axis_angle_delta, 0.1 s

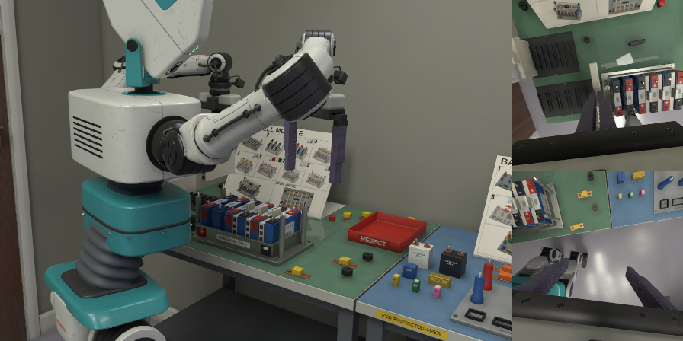R 296 -325 1128, 0 0 -100, 0 -100 0, 128. L 430 227 1068, 0 1 -100, 30 -95 -1, 7. Base. Camera -478 -1123 1399, 60 76 -24, 79 -61 3

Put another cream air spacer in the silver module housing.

right position: 0.0 0.0 0.0; rotation: 0.76 -0.66 -0.01 0.1
left position: -1.1 -5.4 0.3; rotation: -0.99 0.12 -0.10 0.4; gripper: 0.0
base: 0.0 0.0 0.0
